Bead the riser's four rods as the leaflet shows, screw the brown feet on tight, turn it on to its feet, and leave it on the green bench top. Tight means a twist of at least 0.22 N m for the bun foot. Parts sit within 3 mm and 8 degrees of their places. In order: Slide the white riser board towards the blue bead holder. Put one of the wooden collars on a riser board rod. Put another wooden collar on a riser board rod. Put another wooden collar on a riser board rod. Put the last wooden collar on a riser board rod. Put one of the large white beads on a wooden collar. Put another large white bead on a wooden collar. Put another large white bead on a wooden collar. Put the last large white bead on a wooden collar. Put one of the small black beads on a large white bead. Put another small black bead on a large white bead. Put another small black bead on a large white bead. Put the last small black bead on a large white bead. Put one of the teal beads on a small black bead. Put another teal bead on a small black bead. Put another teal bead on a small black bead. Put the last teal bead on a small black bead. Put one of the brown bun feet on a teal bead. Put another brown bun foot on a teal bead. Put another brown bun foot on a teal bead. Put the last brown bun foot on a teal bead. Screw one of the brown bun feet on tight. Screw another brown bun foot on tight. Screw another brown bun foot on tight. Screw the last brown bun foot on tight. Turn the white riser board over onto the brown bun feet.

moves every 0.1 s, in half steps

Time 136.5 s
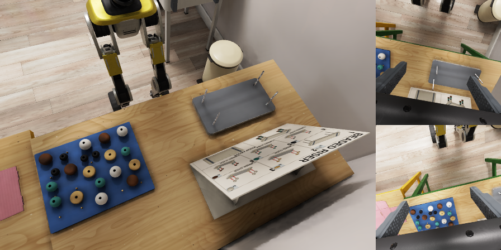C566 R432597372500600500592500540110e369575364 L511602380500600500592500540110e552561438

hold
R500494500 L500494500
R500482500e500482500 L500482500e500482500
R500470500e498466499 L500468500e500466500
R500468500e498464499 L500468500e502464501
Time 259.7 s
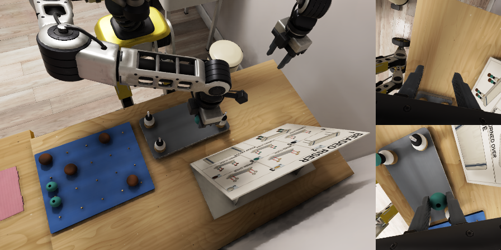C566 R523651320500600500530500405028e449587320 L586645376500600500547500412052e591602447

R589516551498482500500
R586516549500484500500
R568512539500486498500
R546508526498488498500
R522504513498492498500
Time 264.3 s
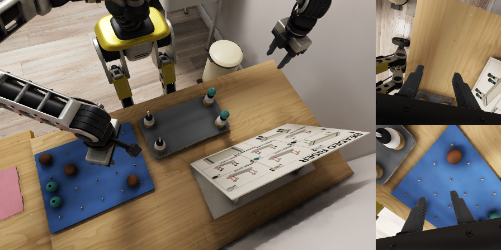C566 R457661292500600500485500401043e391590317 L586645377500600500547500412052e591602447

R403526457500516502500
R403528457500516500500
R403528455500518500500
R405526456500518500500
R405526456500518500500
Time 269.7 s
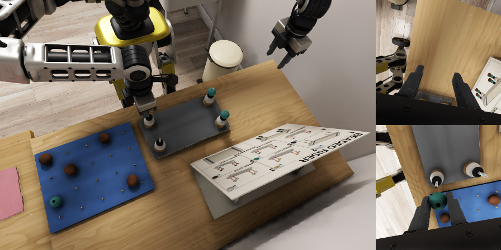C566 R479654326500600500543500410029e409585314 L586644376500600500547500412052e591602447

R517512508
R515518507
R507522504
R502528500e509508498
R500534500e509510498
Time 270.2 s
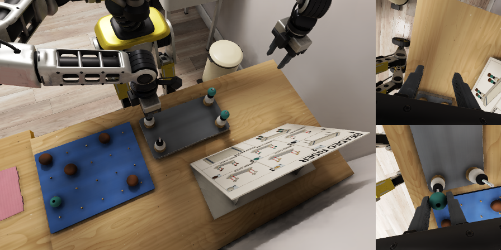C566 R481659328500600500543500410029e413587313 L586644376500600500547500412052e591602447

R500536500
R500530500
R500518500
hold
hold
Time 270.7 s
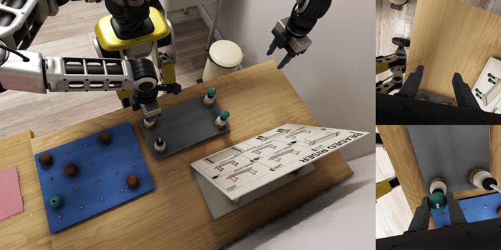C566 R481666328500600500543500410029e414590312 L586645377500600500547500412052e591602447

hold
R500500500500500500514
hold
R500498500
hold
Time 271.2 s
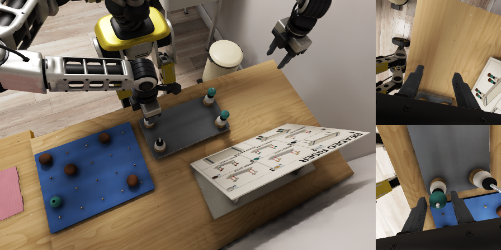C566 R481665328500600500543500410043e414590312 L586645376500600500547500412052e591602447

R500488500500506500500
R498468500500516500500
R490446490500524500500
R474430470500530500500
R453436449500534500500
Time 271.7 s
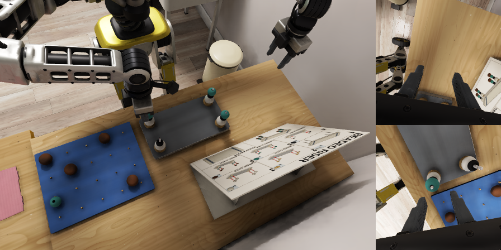C566 R477653323500600499524499403043e409585314 L586645377500600500547500412052e591602447

R436460434500534500500
R428484426500534500500e425500519
R426500423502534502500e433506519
R426512421500534502500e441514518
R428524424500534500500e452518517
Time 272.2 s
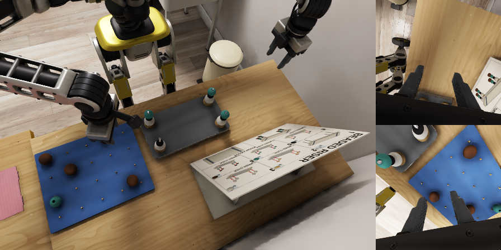C566 R457651303500600500491500400043e389586319 L586645377500600500547500412052e591602447

R430532426500534500500
R430538426500532502500
R430540426498532502500
R432540427498534500500
R431542428500534500500
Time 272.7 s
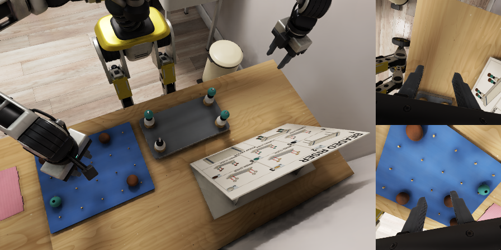C566 R438662282500600500460500408043e380592322 L586644377500600500547500412052e591602447

R431542428500534500500
R433540427498534500500
R432540427498534502500
R440534436498532502500e514510491
R457526452500528500500
